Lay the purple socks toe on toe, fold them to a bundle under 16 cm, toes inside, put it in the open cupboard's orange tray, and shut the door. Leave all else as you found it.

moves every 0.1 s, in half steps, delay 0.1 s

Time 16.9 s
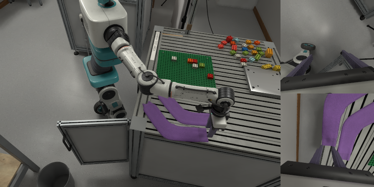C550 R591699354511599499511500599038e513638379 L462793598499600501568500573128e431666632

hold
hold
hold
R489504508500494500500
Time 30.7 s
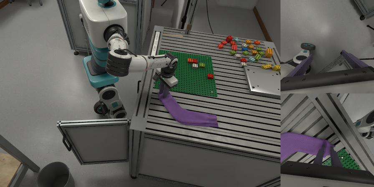C550 R542707419503600502445500583038e484611377 L462793599499600501568500573128e431666632

R500498497500500500526
R505476489500500503500
R510452483498500504500
R512444482
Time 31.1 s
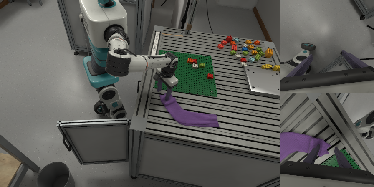C550 R543702417501600501445500584064e483610377 L462793598499600501568500573128e431666632

R510450483500500503500
R508470490
R502492496498500501500
hold
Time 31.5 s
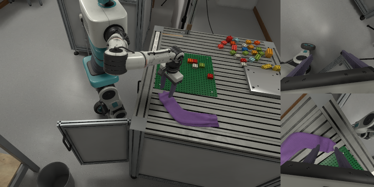C550 R545695415500600501445500584064e482610377 L462793598499600501568500573128e431666632

hold
R499522506496504498500
R497544510491508494500
R497546510491506494500
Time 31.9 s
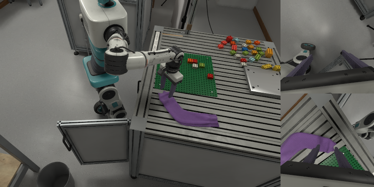C550 R544700416502600496448504585064e484610377 L462793598499600501568500573128e431666632

R497538507495504496500
R500534503
R501530502500500500460
R501518502500500500460
